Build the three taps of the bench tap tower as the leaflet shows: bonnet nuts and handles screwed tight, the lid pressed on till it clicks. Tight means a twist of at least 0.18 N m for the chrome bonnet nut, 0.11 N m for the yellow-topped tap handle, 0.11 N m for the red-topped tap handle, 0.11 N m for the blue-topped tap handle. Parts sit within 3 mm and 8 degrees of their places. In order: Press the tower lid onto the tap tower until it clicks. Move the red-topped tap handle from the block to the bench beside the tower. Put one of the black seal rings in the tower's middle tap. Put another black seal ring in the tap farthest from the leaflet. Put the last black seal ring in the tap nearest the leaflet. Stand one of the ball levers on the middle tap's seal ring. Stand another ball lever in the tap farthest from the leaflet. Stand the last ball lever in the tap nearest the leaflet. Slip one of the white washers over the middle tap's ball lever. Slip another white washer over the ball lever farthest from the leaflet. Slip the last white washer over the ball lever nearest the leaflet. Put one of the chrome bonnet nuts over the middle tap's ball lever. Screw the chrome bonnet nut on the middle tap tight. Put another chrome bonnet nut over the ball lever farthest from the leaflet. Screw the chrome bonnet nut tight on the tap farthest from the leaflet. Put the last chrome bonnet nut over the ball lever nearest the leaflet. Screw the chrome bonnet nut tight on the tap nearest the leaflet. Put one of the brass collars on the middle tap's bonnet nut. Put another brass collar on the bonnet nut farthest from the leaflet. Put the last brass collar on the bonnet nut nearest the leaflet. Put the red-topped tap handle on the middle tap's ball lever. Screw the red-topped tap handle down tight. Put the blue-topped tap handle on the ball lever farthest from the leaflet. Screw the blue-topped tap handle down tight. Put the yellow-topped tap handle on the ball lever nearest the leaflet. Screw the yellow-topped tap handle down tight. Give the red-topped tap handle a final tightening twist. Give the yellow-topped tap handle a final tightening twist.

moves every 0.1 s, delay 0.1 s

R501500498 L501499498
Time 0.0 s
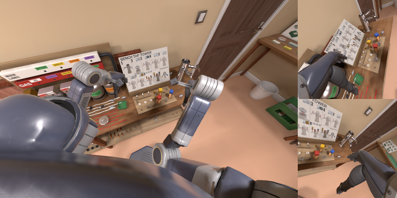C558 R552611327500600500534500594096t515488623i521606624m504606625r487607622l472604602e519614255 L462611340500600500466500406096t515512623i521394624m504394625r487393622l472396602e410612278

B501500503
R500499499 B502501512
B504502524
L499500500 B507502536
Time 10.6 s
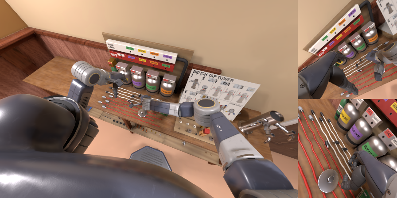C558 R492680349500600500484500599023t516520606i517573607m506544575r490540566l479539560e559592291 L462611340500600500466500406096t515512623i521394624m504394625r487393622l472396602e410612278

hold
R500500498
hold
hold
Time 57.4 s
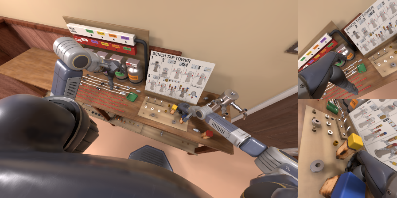C558 R561678331500600500450500587003t518533606i518559607m506544572r490540564l479539557e612599246 L461592340500600500466500406096t515512623i521394624m504394625r487393622l472396602e403598295

R500485499i501495498m500500497r500500497
R501472499500501500500m500500497l501501498e509489499
R504458499500503500500m500500497r500500497l500501498e513484496
R507447497500506500500e514482492
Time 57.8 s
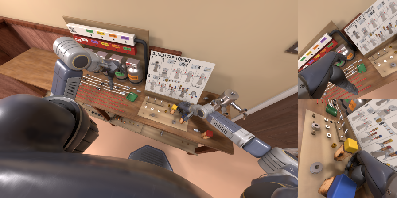C558 R562669331500600500451500587003t518533606i518559608m506544569r491540561l479540555e615595244 L461592340500600500466500406096t515512623i521394624m504394625r487393622l472396602e403598295

R514441496500509500500m500500497r499501498l500501498e515479489
R521440494500510500500e516476487
R529444492500511500500e516475484
R536448491500512500500m500501499r500501499e515475480
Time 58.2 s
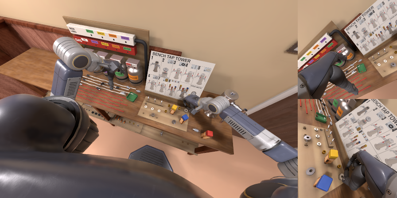C558 R569644329500600501463499593003t518533606i518559608m506544565r490541559l479541553e622585238 L461592340500600500466500406096t515512623i521394624m504394625r487393622l472396602e403598295

R542453490499513500500e513475478
R546458488499513501500e510477475
R550464487500513501500e507481472
R555470487500513500500e505482472
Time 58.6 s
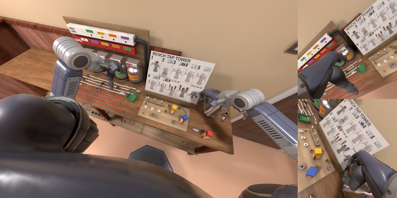C558 R588624325499600500483499598004t518533606i518559608m506545565r490541558l479541552e627575226 L461592340500600500466500406096t515512623i521394624m504394625r487393622l472396602e403598295

R558476486500513500500e502486474
R559482486500513500500e500490477
R560488485499512500500e499493479
R562494485499511499500e498497482
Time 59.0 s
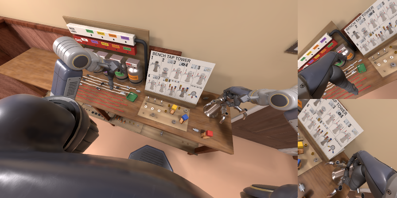C558 R614614319499600501502499600004t518533606i518559608m506545565r490542558l479541552e627571214 L461592340500600500466500406096t515512623i521394624m504394625r487393622l472396602e403598295

R558503485500509499500e497501486
R550513487500508500500e497505490
R535517491500506500500
R518517495
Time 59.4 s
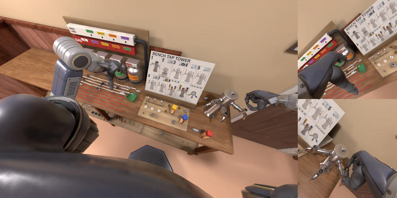C558 R638617313499600500516500599004t518533606i518559608m506545565r490542558l479541552e625573210 L461592340500600500466500406096t515512623i521394624m504394625r487393622l472396602e403598295

R506512498500501499500
hold
hold
R499499499
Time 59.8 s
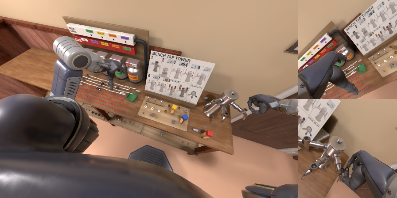C558 R641621312500600500518500598004t518533606i518559608m506545565r490542558l479541552e625574210 L461592340500600500466500406096t515512623i521394624m504394625r487393622l472396602e403597295

hold
R499502499
R497507499
R496510500
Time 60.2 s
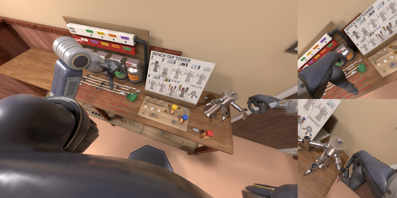C558 R640623312500600500518500598004t518533606i518559608m506545565r490542558l479541552e624575210 L461592340500600500466500406096t515512623i521394624m504394625r487393622l472396602e403597295

R497509500
R497507499
R498505499
R499503499
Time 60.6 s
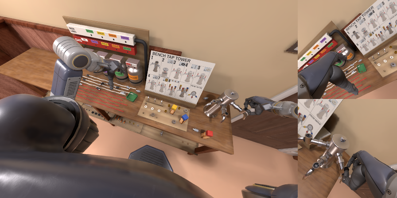C558 R640626312500600500518500598004t518533606i518559608m506545565r490542558l479541552e624577209 L461592340500600500466500406096t515512623i521394624m504394625r487393622l472396602e403597295

hold
hold
hold
Rt499501499i500497498
Rt500499500i500499500
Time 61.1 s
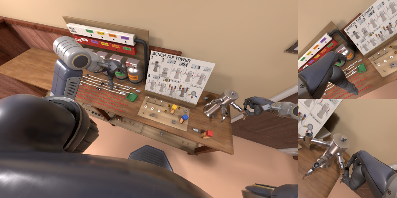C558 R640627312500600500518500598004t518533606i518559608m506545565r490542558l479541552e624578210 L461592340500600500466500406096t515512623i521394624m504394625r487393622l472396602e403597295

Rt500498500i500502500
Rt500497500i500503500
Rt500495500i499507500m500500501r500500501l500500501
Ri499507500m500499505r500498503l500500503
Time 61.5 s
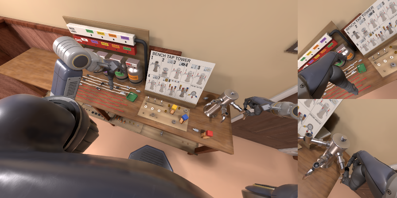C558 R640627312500600500518500598009t518529606i518562608m506545565r490541558l479541552e624578210 L461592340500600500466500406096t515512623i521394624m504394625r487393622l472396602e403597295

Rt499497500m500500506l500499503
Rm500500506r500498503l500499503
Rm500500505r500500502l500500503
Rr500500502
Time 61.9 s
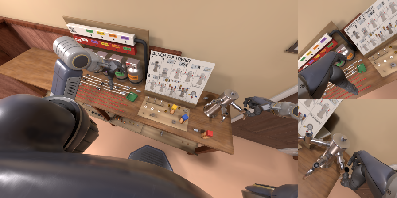C558 R640627312500600500518500598014t517527606i517567608m506544572r490539562l478540556e624578210 L461592340500600500466500406096t515512623i521394624m504394625r487393622l472396602e403597295

Rr500500502l500500502
Rr500500502
Rr500500502
R499495499l500499501
R499488499r500501501
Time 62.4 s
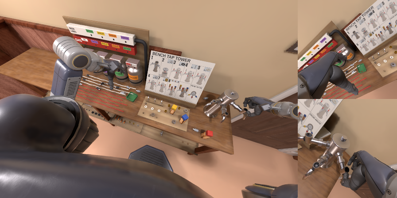C558 R639626312500600500518500598014t517527606i517567608m506544574r490539565l478540559e624577209 L461592340500600500466500406096t515512623i521394624m504394625r487393622l472396602e403597295

R495479501500499500500r500501501e504487502
R486473503500496500500l501500501e505484503
R470475507500492500500e505487507
R454484512500489500500e504494511
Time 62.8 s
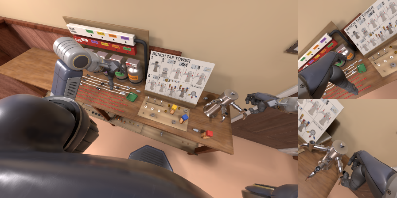C558 R633617314500600500511500599014t517527606i517567608m506544574r490540566l479539560e625572211 L461592340500600500466500406096t515512623i521394624m504394625r487393622l472396602e403598295

R443494515500487500500e504497517
R438503516500485500500e503502521
R437509515500483500500e502505525
R438512515500481500500e500509530
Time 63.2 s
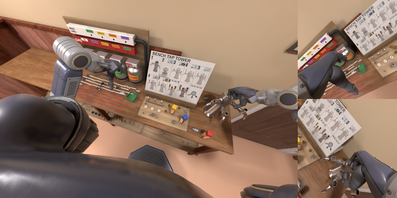C558 R607617321500600500489500599014t517527606i517567608m506544574r490540566l479539560e627572220 L461592340500600500466500406096t515512623i521394624m504394625r487393622l472396602e403597295

R439514515500480500500e499510532
R440516515500479501500e497510535
R440518515500479501500e494511539
R441519515501478500500e491511541
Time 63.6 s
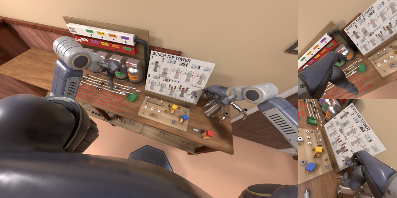C558 R580624329500600500458500591014t517527606i517567608m506544574r490540566l479539560e626576236 L461592340500600500466500406096t515512623i521394624m504394625r487393622l472396602e403597295

R442520514501478500500e487511542
R442521514500478500500e483512544
R442523514500478500500e478512546
R443523514501478500500e474512544
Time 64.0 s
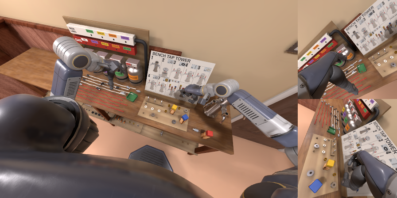C558 R554634336501600499430501571014t517527606i517567608m506544574r490540566l479539560e618581255 L461592340500600500466500406096t515512623i521394624m504394625r487393622l472396602e403598295

R443523514501479501500e469513543
R444525514501479501500e464513542
R444526514501480500500e459512540
R444527514500481500500e453512538
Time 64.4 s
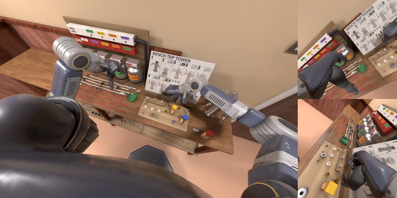C558 R529646342500600500411500545014t517527606i517567608m506544574r490540566l479539560e603586274 L461592340500600500466500406096t515512623i521394624m504394625r487393622l472396602e403598295

R445529513500482500500e448512534
R446532513501484501500e443512529
R451533513501486501500e440510523
R458533511501488500500
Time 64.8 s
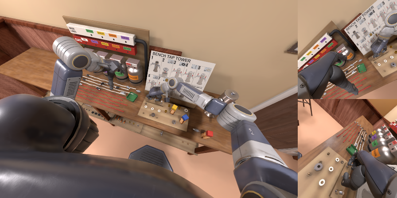C558 R506660349500600499402500521014t517527606i517567608m506544574r490540566l479539560e578591288 L461592340500600500466500406096t515512623i521394624m504394625r487393622l472396602e403598295

R469528507501492500500
R483522503501496500500
R495513501501498501500
R500504500
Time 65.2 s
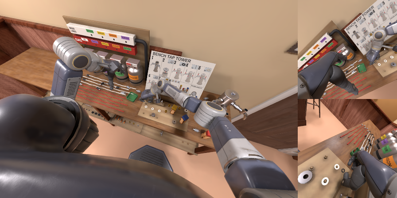C558 R497670351500600500401500512014t517527606i517567608m506544574r490540566l479539560e562594290 L462592340500600500466500406096t515512623i521394624m504394625r487393622l472396602e404598295

hold
hold
hold
R499507500
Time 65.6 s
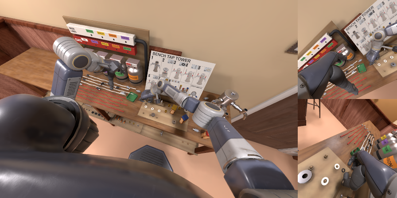C558 R496670351500600500401500512014t517527606i517567608m506544574r490540566l479539560e561594290 L462592340500600500466500406096t515512623i521394624m504394625r487393622l472396602e404598295

R498514501
R498515500
R499513500
R500510499
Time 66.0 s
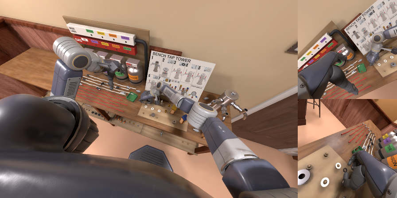C558 R495676352499600500401499512014t517527606i517567608m506544574r490540566l479539560e554595290 L462592340500600500466500406096t515512623i521394624m504394625r487393622l472396602e404598295

R500506499
R501503499
hold
hold
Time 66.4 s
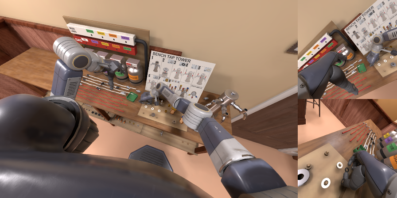C558 R495678353499600500401499512014t518527606i517567607m506544574r490540566l479539560e551595290 L462592340500600500466500406096t515512623i521394624m504394625r487393622l472396602e404598295

Rt499505500i500495500
hold
hold
Ri500496501
Rt499502500i500496501
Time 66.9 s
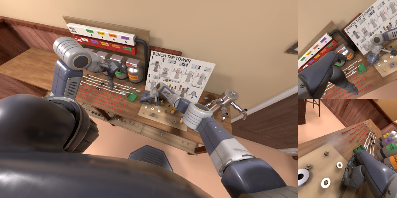C558 R495678353499600500401499512007t518531606i518562607m506544574r490540566l479539560e551595290 L462592340500600500466500406096t515512623i521394624m504394625r487393622l472396602e404598295

Rt499502500i500496500
Rt500503500i501495500
Rt500503500i501495500
Rt500500499i500499499
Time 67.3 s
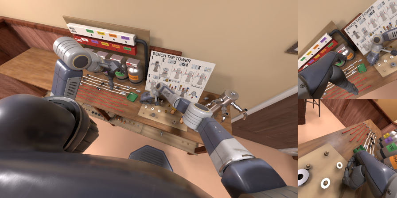C558 R495678353499600500401499512003t518533607i518559608m506544574r490540566l479539560e551595290 L462592340500600500466500406096t515512623i521394624m504394625r487393622l472396602e404598295

R502501498500500499500t500503498i501497498m500500498r500500498l500500498
R502499498m500500497r500500497
R502494498i501496498m500500497l501500497
R502483498m500500497r500500497
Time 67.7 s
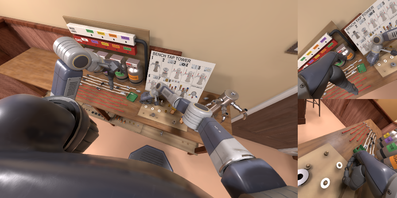C558 R495678353500600500401500512003t518533606i519559608m506544571r490540564l479539558e553595290 L462592340500600500466500406096t515512623i521394624m504394625r487393622l472396602e404598295

R503469498500501500500t500502499i500497499m500500497r500500497l500500498
R513459496500503500500m500500497l500500498e544489503
R526454492500504501500r500501498l500501498e555486499
R538454489500505501500
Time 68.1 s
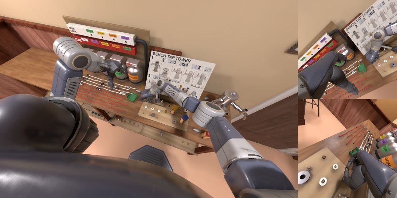C558 R499664352500600500401500515003t518533606i519559608m506544568r490540561l479539555e572591290 L462592340500600500466500406096t515512623i521394624m504394625r487393622l472396602e404597295

R547458487500506500500
R553462486499507500500t499503499i500496498e554488480
R557465486499508500500m500500499r499501499e551488475
R559469485499509500500t500504498i501495497l500500499e546490470
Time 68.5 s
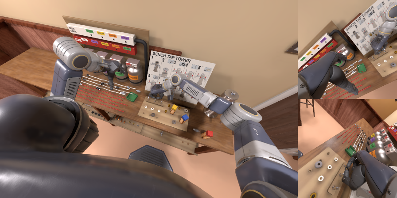C558 R520646346500600501403500525003t518533607i518558608m506544567r490541560l479540554e596586280 L462592340500600500466500406096t515512623i521394624m504394625r487393622l472396602e403597295

R561472485499509500500i501495498m500500498r500501498l500501498e541491467
R562475485499509500500r500501498e537491465
R563477485499509500500m500501498e533492462
R563478485500509500500e528492462
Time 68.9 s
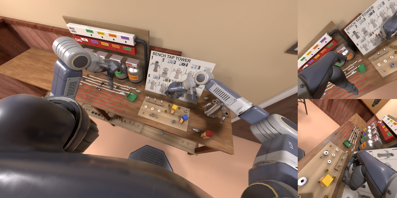C558 R546634340500600501408500538003t518533607i518558608m506544565r490542558l479541553e613582264 L461592340500600500466500406096t515512623i521394624m504394625r487393622l472396602e403597295

R563479484500509500500e524492462
R564481484499508500500e519492465
R564483484499507500500e515493468
R562486485499507500500e512493471
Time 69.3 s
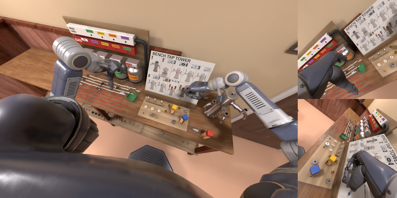C558 R574626333500600500414499550004t518533607i518558608m506545564r490542558l479541552e622579247 L461592340500600500466500406096t515512623i521394624m504394625r487393622l472396602e403598295

R557488486500506500500e508495477
R547491489500504500500e505495483
R532495492e503495491
R518498495499501499500t500503499i501496498m500500501
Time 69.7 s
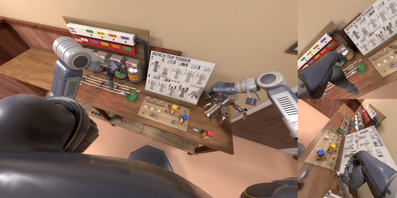C558 R597622328499600501418499557004t518533607i518558608m506545564r490542558l479541552e625577239 L461592340500600500466500406096t515512623i521394624m504394625r487393622l472396602e403598295

R507499498t499502499m500499502r500500501l500499501
Rr500499502
Rm500499502l500499502
hold
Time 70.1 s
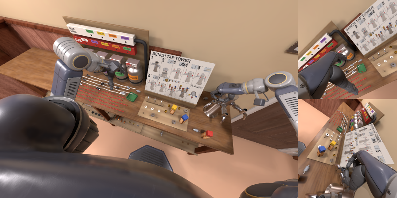C558 R600621327500600500418500557003t518533607i519558608m506544566r490542559l478540553e625577238 L461592340500600500466500406096t515512623i521394624m504394625r487393622l472396602e403598295

hold
R499505499
R498510499
R497511500
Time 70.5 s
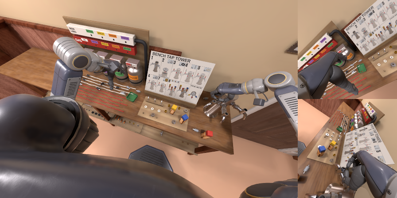C558 R600623327500600500418500557003t518533607i519558608m506544567r490541560l478540554e625578238 L461592340500600500466500406096t515512623i521394624m504394625r487393622l472396602e403598295

R498509500
R498506499
R499504499
R499502499
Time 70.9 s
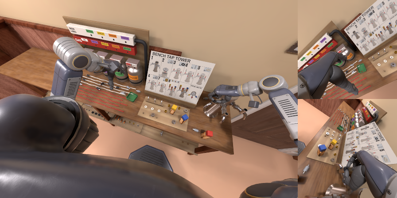C558 R599627327500600500418500557003t518533607i519558608m506544567r490541560l478540554e624580238 L461592340500600500466500406096t515512623i521394624m504394625r487393622l472396602e403598295

hold
hold
hold
Rt500501499i500498499
Rt500501500i500499500
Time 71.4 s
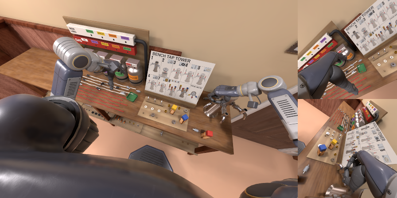C558 R599627327500600500418500557003t518533607i519558608m506544567r490541560l478540554e624580239 L461592340500600500466500406096t515512623i521394624m504394625r487393622l472396602e403598295

Rt500498500i500502500
Rt500497500i500503500
Rt500495501i500505500
Rt500494500i499508500m500500502r500500502l500500501
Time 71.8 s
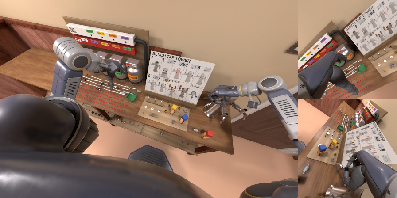C558 R599627327500600500418500557008t518530607i519561608m506544567r490541560l478540554e624580239 L461592340500600500466500406096t515512623i521394624m504394625r487393622l472396602e403598295

Rt500497499m500500504l501499502
Rm500500505r500500503l501499503
Ri499501499m500500504l501499503
Rm500500503r500500502
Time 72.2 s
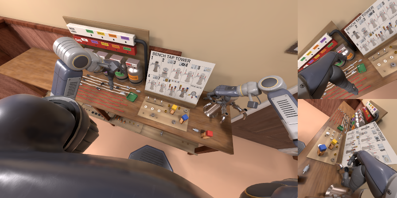C558 R599627327500600500418500557014t518527606i518567608m506543572r490541563l479539557e624580239 L461592340500600500466500406096t515512623i521394624m504394625r487393622l472396602e403598295

Rr500500502l500500502
hold
Rr500500502
Rr500499501
Rr500499501
R500496499t499501500i500499500
R500489499t500503499i501497499m500500499r500500499l500500499
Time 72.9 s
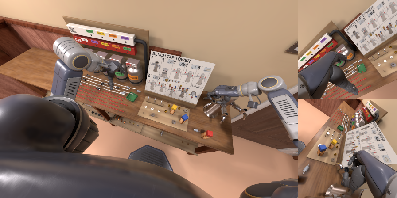C558 R599627327500600500418500557013t518527606i517567607m506543574r490540566l479539559e624580239 L461592340500600500466500406096t515512623i521394624m504394625r487393622l472396602e403598295

R496486500501501500500t500501500i500499500m500500501r500500501l501500500
R488488502500502500500t500503499i500498499m500500499r500500499l500500499
R477495506500505500500t500501501i500499501m500500501r500500501l500500501e500497507
R463504511500508500500t500501500i500499500r500500499l500501500e499499508
